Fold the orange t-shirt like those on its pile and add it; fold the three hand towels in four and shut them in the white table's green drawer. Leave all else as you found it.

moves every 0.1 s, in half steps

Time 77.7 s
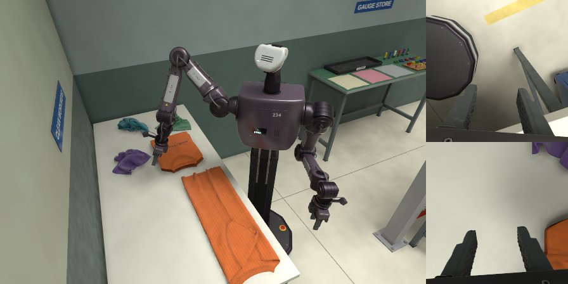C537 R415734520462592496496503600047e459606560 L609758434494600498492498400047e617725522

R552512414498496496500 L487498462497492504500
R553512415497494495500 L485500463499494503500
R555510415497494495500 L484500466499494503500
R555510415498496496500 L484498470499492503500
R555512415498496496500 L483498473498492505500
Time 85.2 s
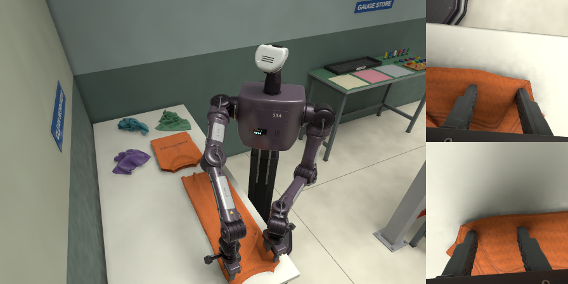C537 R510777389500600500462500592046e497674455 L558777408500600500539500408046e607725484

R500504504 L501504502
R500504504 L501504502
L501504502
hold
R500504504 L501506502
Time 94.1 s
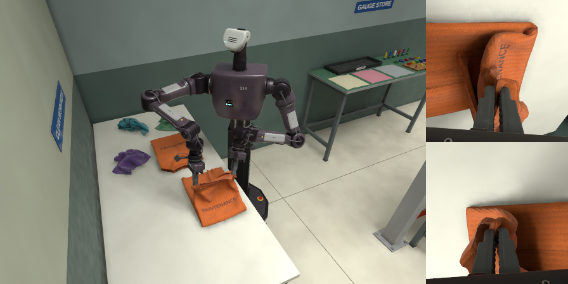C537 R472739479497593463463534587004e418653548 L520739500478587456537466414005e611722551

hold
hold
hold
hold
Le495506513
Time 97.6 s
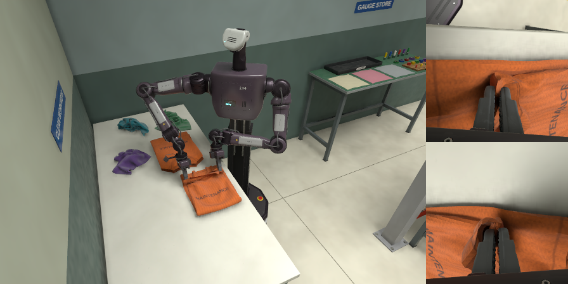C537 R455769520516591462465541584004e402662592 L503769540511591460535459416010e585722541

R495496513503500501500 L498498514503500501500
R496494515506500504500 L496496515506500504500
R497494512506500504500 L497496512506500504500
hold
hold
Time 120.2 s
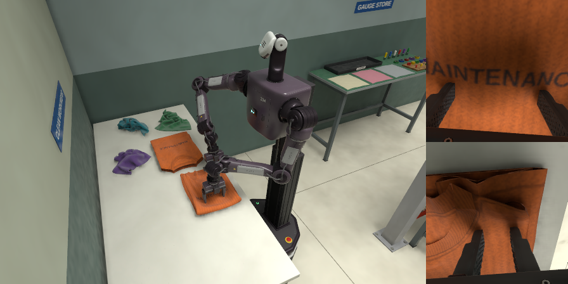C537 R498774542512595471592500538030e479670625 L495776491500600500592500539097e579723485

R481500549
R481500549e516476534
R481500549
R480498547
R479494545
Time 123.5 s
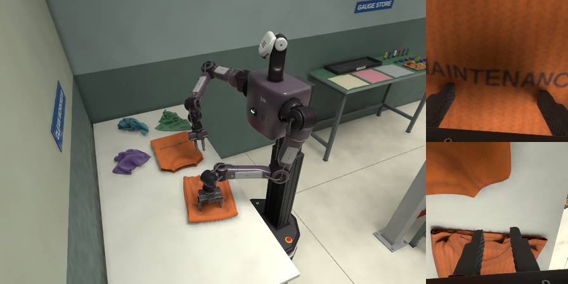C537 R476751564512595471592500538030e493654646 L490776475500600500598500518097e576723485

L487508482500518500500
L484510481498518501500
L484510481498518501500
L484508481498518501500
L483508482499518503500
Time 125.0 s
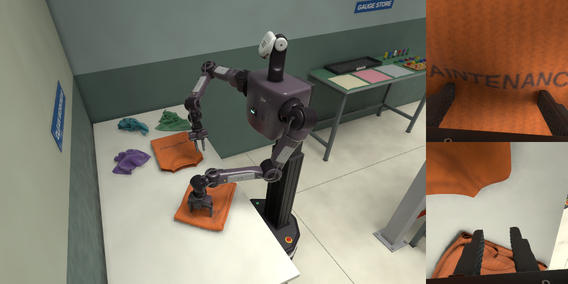C537 R476751564512595471592500538030e493654646 L478776467500600500595500468097e565719485

L495508504501518502500
L494508505501520502500
L494508507500520500500
L494508507500520500500
L494508507501520502500
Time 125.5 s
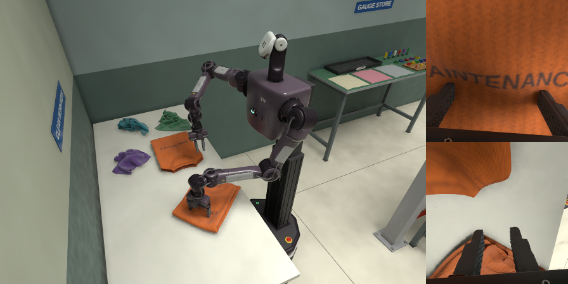C537 R476751564512595471592500538030e493654646 L476776468501600500588500452097e564719485

L496508506501520502500
L497508508500518500500
L497508508500518500500
L499508507500520500500
L500508509500520500500
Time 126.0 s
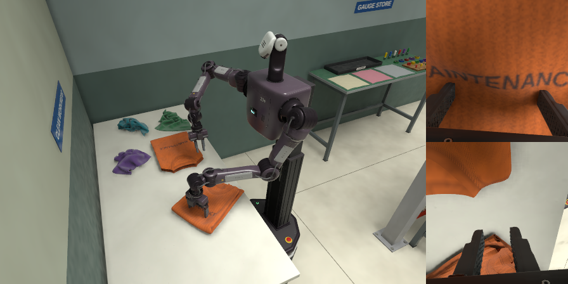C537 R476751564512595471592500538030e493654646 L474776470500600500579500438097e563718485

L500508509501520502500
L502510508503520501500
L504510509502518499500
L505510511500518500500
L507510510500520500500
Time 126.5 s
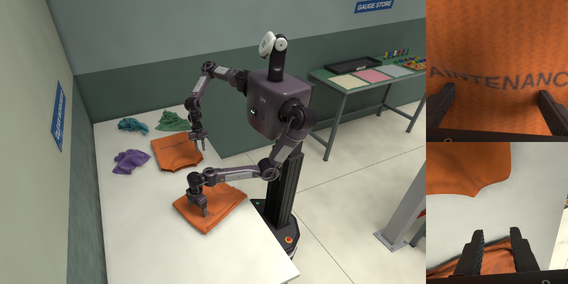C537 R476751564512595471592500538030e493654646 L473776472500600500567500426097e563718485

L507510510502520499500
L510510511502520499500
L512510512500520500500
L512510512500520500500
L514510511502518499500
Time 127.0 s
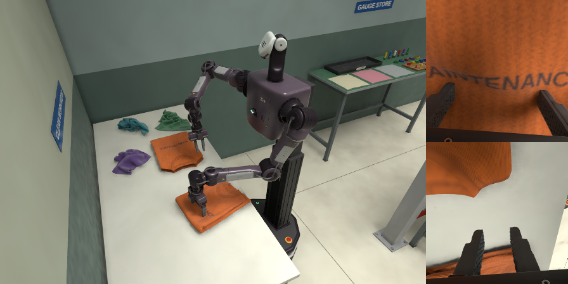C537 R475751564512595471592500538030e493654646 L474776475500600499553500415097e565719486

L515510513502518499500
L517510512502520499500
L517510512502518499500
L515510508502512499500
L511510506502508499500
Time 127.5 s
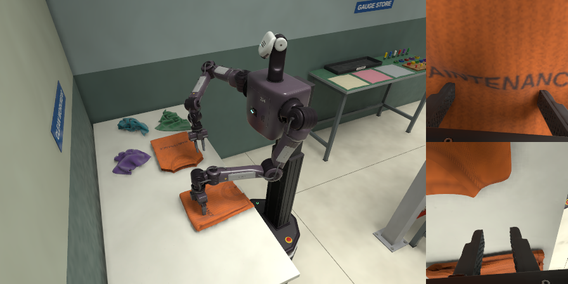C537 R476751564512595471592500538030e493654646 L477776478500600500540500408097e567720486

hold
hold
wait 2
L512510503
L520510506499502498500
L529508511501504497500
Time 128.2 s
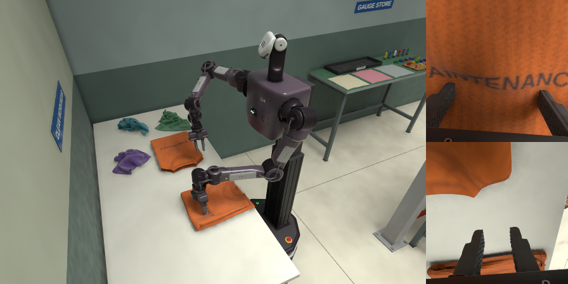C537 R475751564512595471592500538030e493654646 L478776478500600499538500408097e569721486

L537508513502504499500
L542510514502504499500
L542508514501504497500
L542508514501504497500
L541510516502504499500
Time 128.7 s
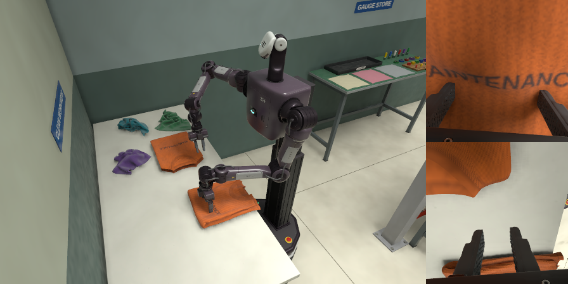C537 R476751564512595471592500538030e493654646 L487776482500600500535500406097e577723488

L541508516502504499500
L543508515501504497500
L539508513501504497500
L531508510
L520508506
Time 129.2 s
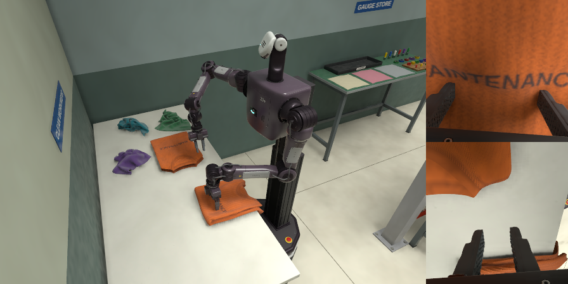C537 R476751564512595471592500538030e493654646 L495776485500600500532500405097e586724488

hold
hold
hold
hold
hold
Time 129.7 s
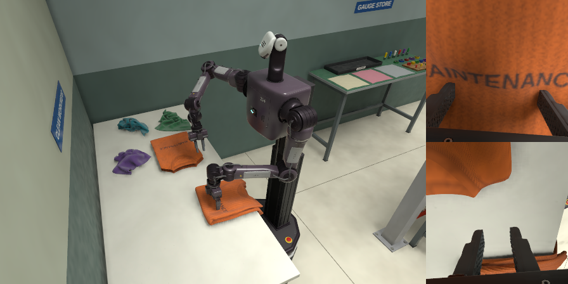C537 R475751564512595471592500538030e493654646 L496776486500600500532500405097e586724488

hold
hold
hold
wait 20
R501496497499498507504 L504490500499504503500
R499492498496500515509 L504472498496508506496
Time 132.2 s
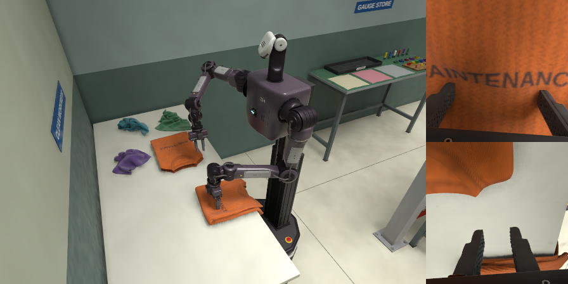C537 R475751563509595471592504539030e493654647 L496775486499600499530499405097e587724488

R496492497490500522500 L501454497494512511500
R496494497489500527512 L498442496491516513495
R498494496490502527500 L499456494484518512500
R497496495494504525503 L498478492478520510500
R498498490497504521500 L500490491476524509500
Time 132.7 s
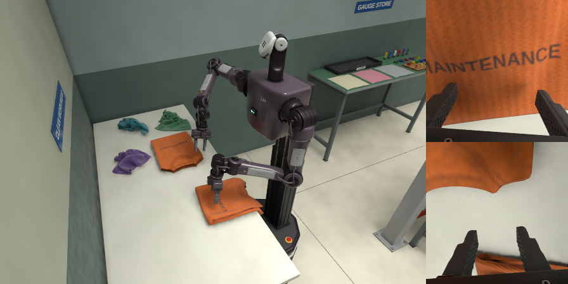C537 R474750563488592464590526536045e502652653 L495765485488599488516490402092e590724479

R499498487497502521503 L500490491476524509497
R499498485495502522500 L502490490476522509500
R501498484495502522503 L505488491476522509500
R502498481495502522500 L506488493476524509500
R501498478495504522503 L505488491476524511500
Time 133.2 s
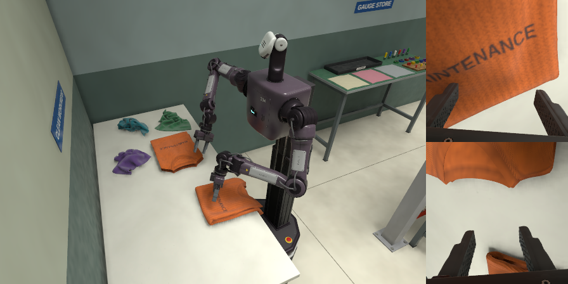C537 R473749558467586460582547533054e503653654 L495761482473590467494464407089e589718458

R503498474497504521500 L504488489476522509500
R503496474497502521503 L505488491477522508496
R502496472495502522500 L507488490477522508500
R504498471495502522503 L509486491476524509495
R504496467495504522500e460534466 L509486491476524509500
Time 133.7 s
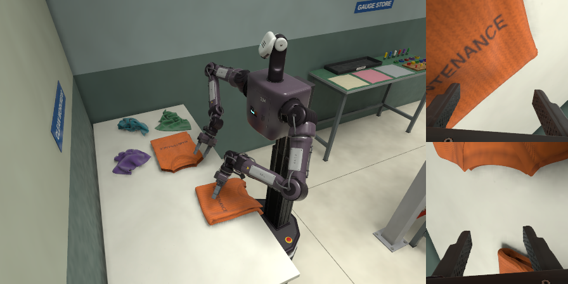C537 R473749551450576458572563529060e498658650 L497758480457578455480442421084e580704438

R504496465495504522503 L507488492477522508497
R503496463496502524500 L509488491477522508500
R505498464495502522503 L509486491476522509500
R505496464495504522500e475582437 L511486490475522507500
R505494463496504524503e490594436 L512486492475522507500
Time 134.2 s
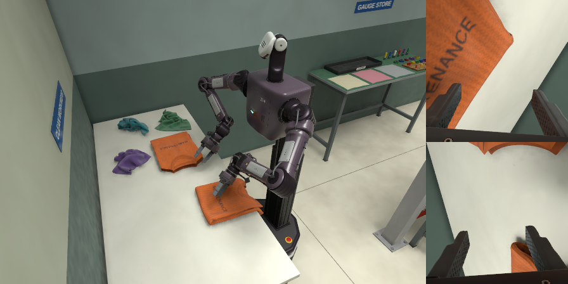C537 R474749542436564457560576525066e487674636 L498755478442564450471426439083e563684429

R506496462496504524500e503594435 L512486492475524507500
R507494459493504523503e516590440 L512486492475524507496
R508494456493504523500e540590457 L511486490476522509500
R509496458495504522503e569590478 L512486492476522509495
R508496461496504524500e582582486 L512486492476522509500e455470530
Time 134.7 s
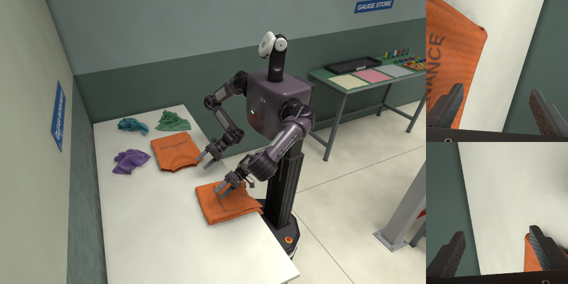C537 R476748529422546457542589519075e496699623 L501751475424544452468411469078e544666435

R507494463496504524500e576568482 L513486494477520508500
R505494469495502518500e555548481 L511488495481516507500
R504496476497502512500e534530484 L507490497485512505500
Re517514490 Le496502506
R503498496499500503503
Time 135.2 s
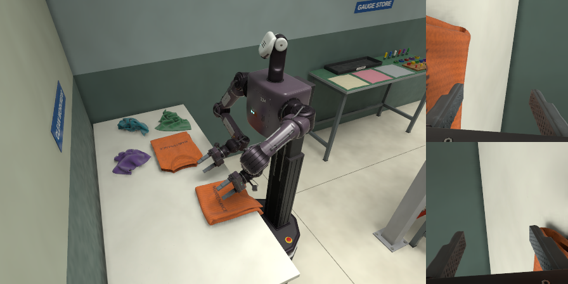C537 R477747523416535458531594516075e509710619 L502748474417534457469406484078e537663440

hold
hold
hold
hold
hold
B497501500
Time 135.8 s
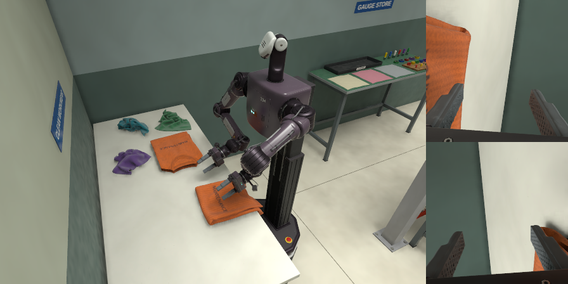C537 R477747523416534457530594516078e510710619 L502748474417534456469406484078e538664440

B490503498
B479507497
B468510495
B459513494
B451516493
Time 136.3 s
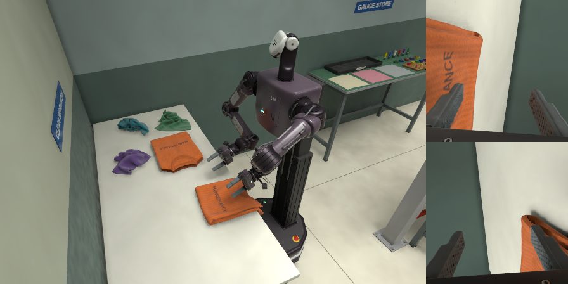C537 R493747528416534459531594515078e524710623 L518748479416534458469406485078e550664443

B445518492
R499500498 B440520491
B439520491
B439520491
B442519491
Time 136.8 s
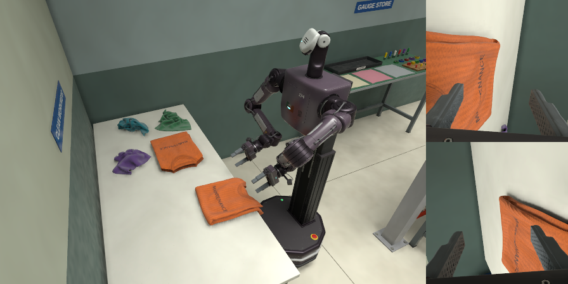C537 R527747536414534462531594514078e560710630 L550748486415534461469406486078e580664449

B445518492
B451516493
B459514494
B468511495
B478507497
